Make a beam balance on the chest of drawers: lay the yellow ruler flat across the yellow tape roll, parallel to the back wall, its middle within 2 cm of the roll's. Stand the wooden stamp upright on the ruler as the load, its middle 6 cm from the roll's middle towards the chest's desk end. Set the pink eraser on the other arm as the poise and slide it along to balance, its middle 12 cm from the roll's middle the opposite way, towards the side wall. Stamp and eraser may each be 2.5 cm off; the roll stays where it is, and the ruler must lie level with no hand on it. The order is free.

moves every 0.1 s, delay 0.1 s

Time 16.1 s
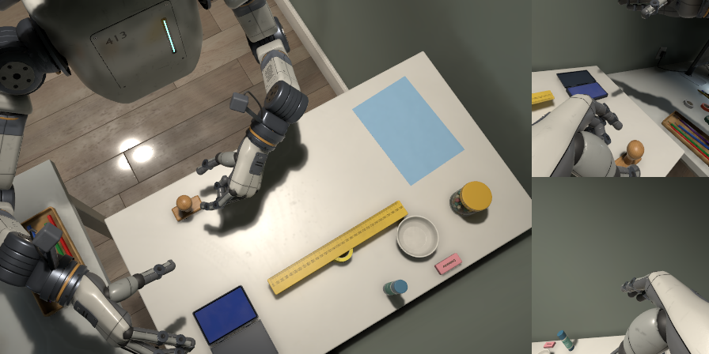C574 R469687253586547519531480407096t515488623i521606624m504606625r487607622l472604602e377715296 L471726307420559487484500599034t515487625i515420625m506457575r490460566l479461559e499737392

L496500502500501501500
hold
hold
hold
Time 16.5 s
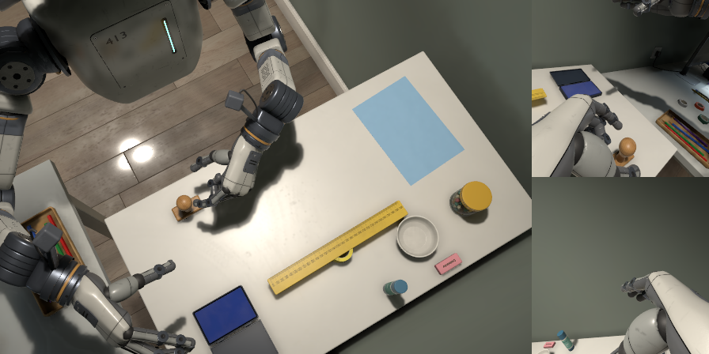C574 R469687253586547519531480407096t515488623i521606624m504606625r487607622l472604602e377715296 L469726308419558488486500599034t515487625i515420625m506457575r490460566l479461559e498737393

hold
L498509493
L496517486
L491519487
L488518492e495501503
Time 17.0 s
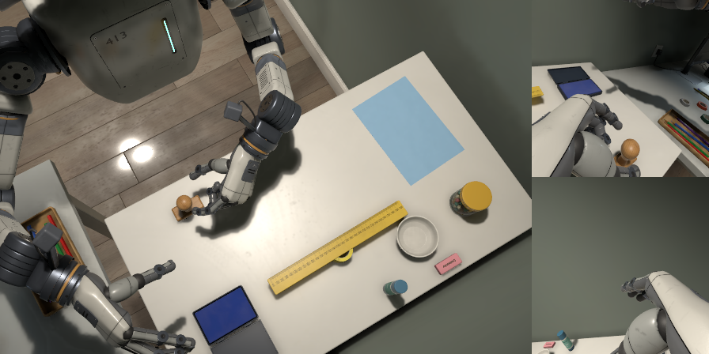C574 R469687253586547519531480407096t515488623i521606624m504606625r487607622l472604602e377715296 L468731304419558489486500599034t515487625i515420625m506457575r490460566l479461559e497738392

L487516496e500500507
L490513498e500499507
L494507500e498500504
hold
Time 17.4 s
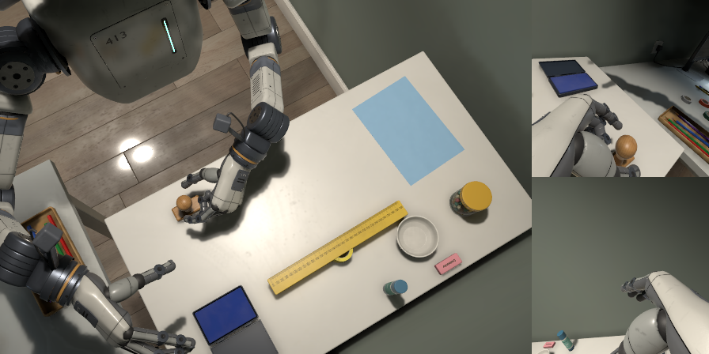C574 R469687253586547519531480407096t515488623i521606624m504606625r487607622l472604602e377715296 L463737302419558488486500599034t515487625i515420625m506457575r490460566l479461559e496738394

L500500500
hold
Lt500495500i500505500
hold
Lt500495500i500505500
Lt500496500i500505500
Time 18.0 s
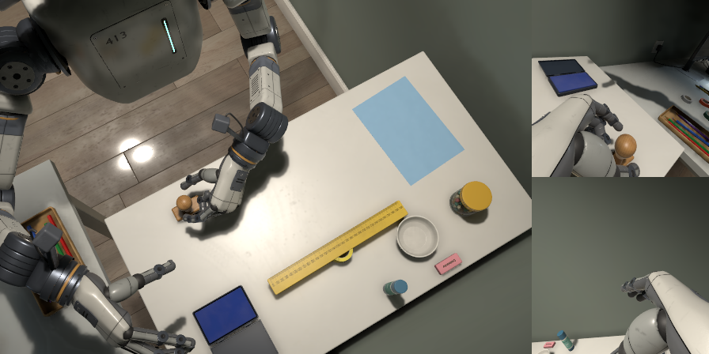C574 R469687253586547519531480407096t515488623i521606624m504606625r487607622l472604602e377715296 L463737302420558488485500599029t515484625i515423625m506457575r490460566l479461559e495738394

Lt500496500i500505500
Lt500496500i500505500
Lt500495500i500505500
Lt500495500i500505500
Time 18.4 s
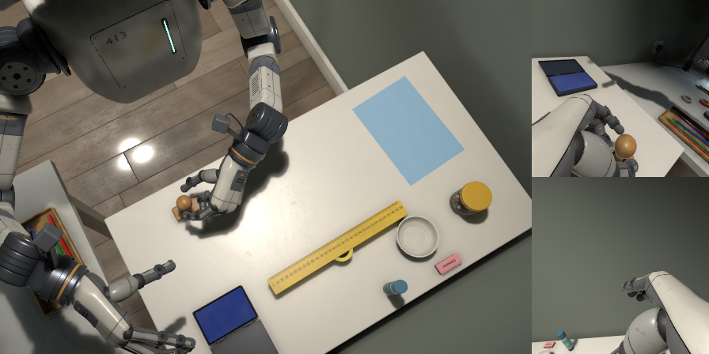C574 R469687253586547519531480407096t515488623i521606624m504606625r487607622l472604602e377715296 L463737302420558488485500599021t515479625i515429626m506457575r490460566l479461559e495738394

Lt500495500i500505500
Lt500495500i500505500
Lt500499500i500501500
Lt500494498i500507498m500500499r500500499
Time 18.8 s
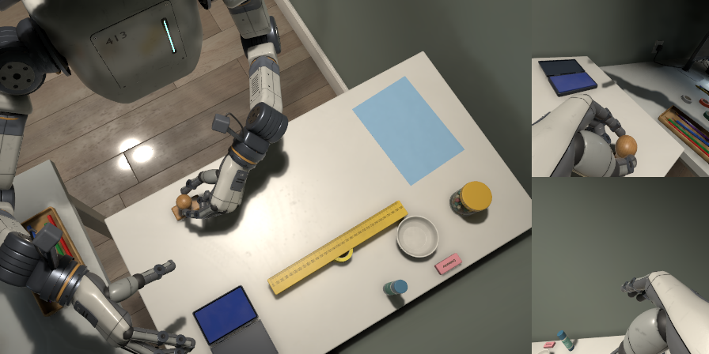C574 R469687253586547519531480407096t515488623i521606624m504606625r487607622l472604602e377715296 L463737302419558488485500599014t516474625i515433626m506457575r490460566l479461559e495738394

Lt500488496i501512496m500500497r500500497l500500498
Lt501484495i502516495
L500498500t501484496m500500497r500500497l501500497
L500488500m500500497r500500497
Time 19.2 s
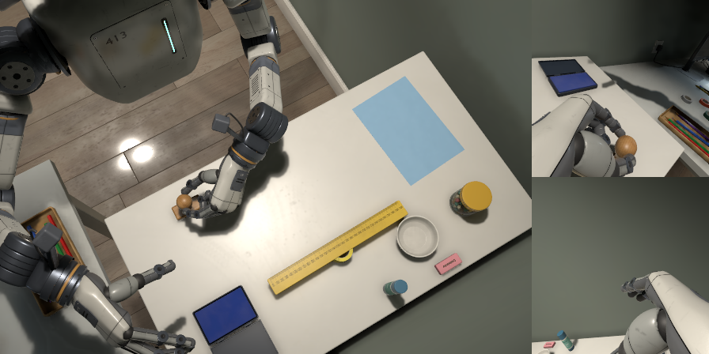C574 R469687253586547519531480407096t515488623i521606624m504606625r487607622l472604602e377715296 L463737302419558488485500599012t515473624i515435625m506456572r490460564l478461557e495738394

L502476499m500500497r500500497l501499498
L511465496m500500497r500500497l500500498
L521462493
L533474488500501500500m500500497r500499497l500500498
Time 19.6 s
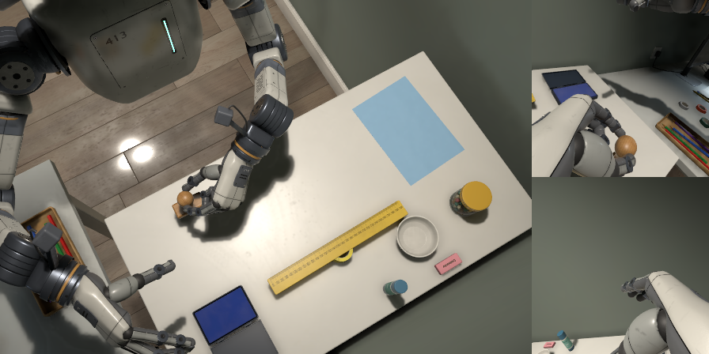C574 R469687253586547519531480407096t515488623i521606624m504606625r487607622l472604602e377715296 L466726301419558488485500599012t515473624i515435625m506456568r490460560l479460555e499737389

L542487484500502500500
L548496483m500500497r500499498l500499498
L548499483500501500500
L548500482500501499500m500499498r500499498l500499498
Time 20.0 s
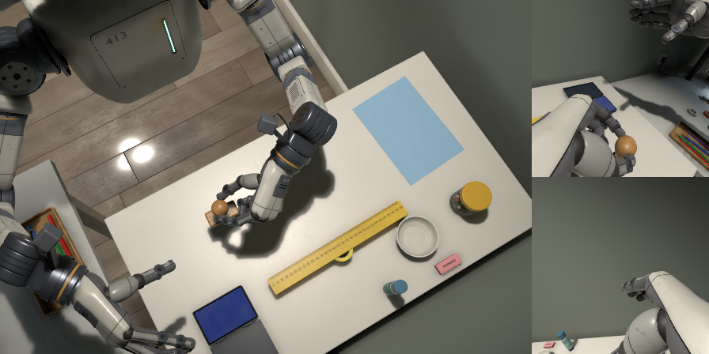C574 R469687253586547519531480407096t515488623i521606624m504606625r487607622l472604602e377715296 L484720295419558490487500599012t515473624i515435625m506456565r490459558l478460552e510733380

L549501482500501499500
L549501483500501500500e517484481
L549500483500501500500m500499499r499498499l500499500
L549501482500501499500
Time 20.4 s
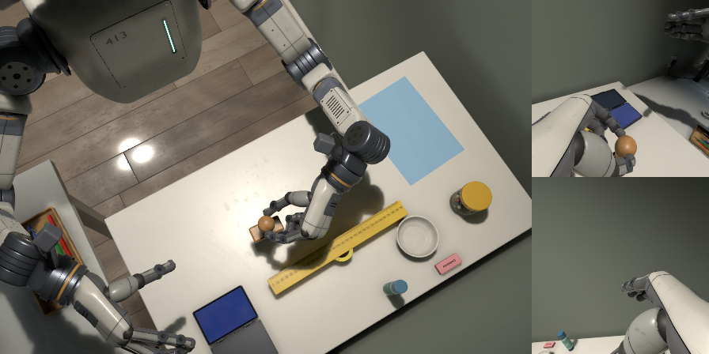C574 R469687253586547519531480407096t515488623i521606624m504606625r487607622l472604602e377715296 L506720289419558491490500599013t515473624i515435625m506455564r490458556l478459551e519726373

L549503482500501499500
L544505484
L539507487501500500500
L529508490
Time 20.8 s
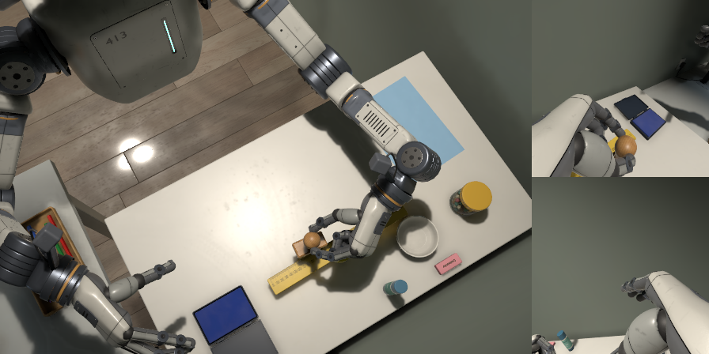C574 R469687253586547519531480407096t515488623i521606624m504606625r487607622l472604602e377715296 L525721282419558493491501600013t515473624i515435625m506454563r490457556l478458551e527716363

L519508494500500499500
L510505497
hold
hold
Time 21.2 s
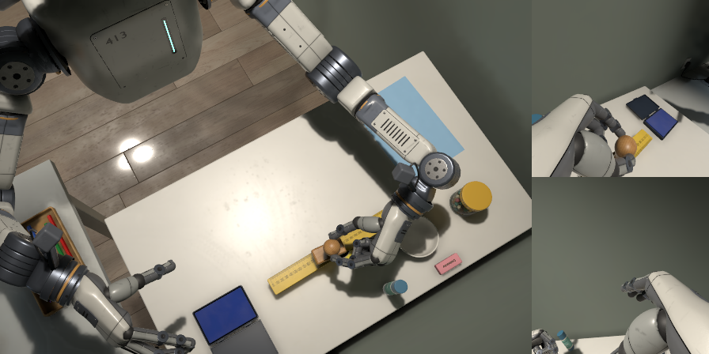C574 R469687253586547519531480407096t515488623i521606624m504606625r487607622l472604602e377715296 L533723280419558493492500600013t515473624i515435625m506454563r490457556l478458551e530709358

hold
L500507500
L500513500
L499514501
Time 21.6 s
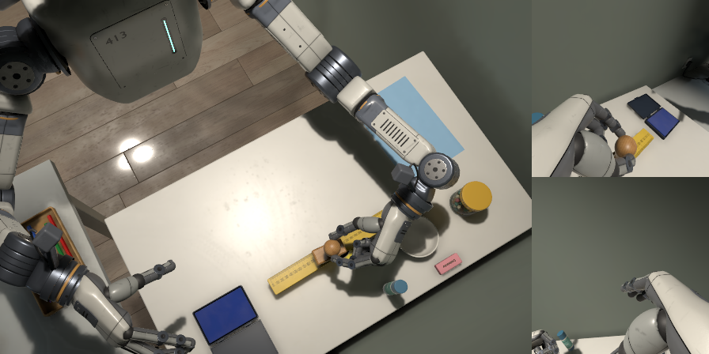C574 R469687253586547519531480407096t515488623i521606624m504606625r487607622l472604602e377715296 L533726280419558493492500600013t515473624i515435625m506454563r490457556l478458551e530709358

L500510501500501500500t502488497i502511497
L500506500t500496499i500504499
Lt499501500i500499500
Lt499503500i500497500
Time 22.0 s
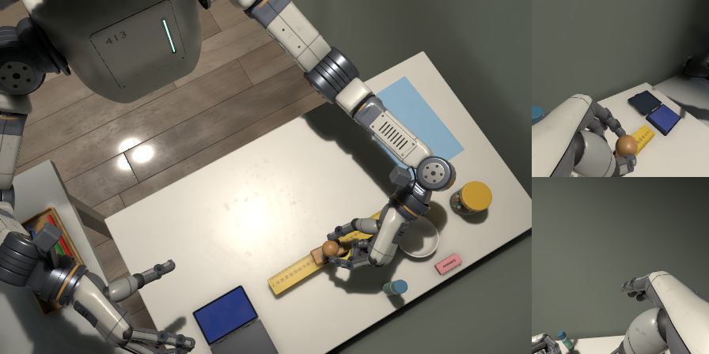C574 R469687253586546519531480407096t515488623i521606624m504606625r487607622l472604602e377715296 L532728280419558493492501600014t516473624i515434625m506454563r490457556l478458551e529710358

Lt499505500i500495500
Lt499514500i500486500m500501505r500502504l501502503
Lt499512500m500502507r500501504l500501503
Lt500508500i500492500m500502507r500502507l500501504
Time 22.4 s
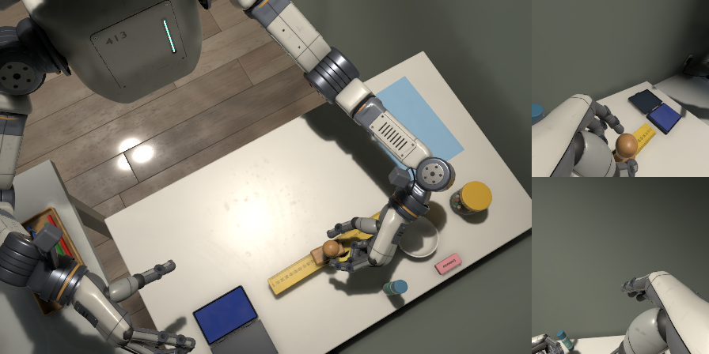C574 R469687253586547519531480407096t515488623i521606624m504606625r487607622l472604602e377715296 L532729280419558494492500600028t515483624i515424625m506455566r490458558l478459553e529710358

Lt500502500m500500506r500500504
Lm500500504r500500504l501502504
Lt500499500m500500503r500500502
Lr500500502l501501503
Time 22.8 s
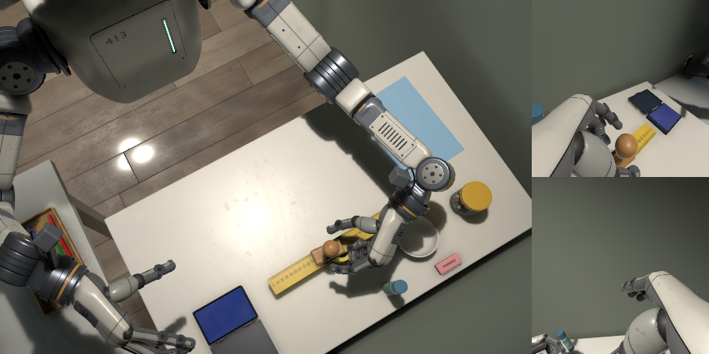C574 R469687253586547519531480407096t515488623i521606624m504606625r487607622l472604602e377715296 L532729280419558494492500600035t515487624i515419625m506456573r490459564l478461557e529710358

hold
Li500501500r500501501
Lr500501501l500500501
L500498500
L501487500500499500500
L503476500501497500500t500506500i500494500
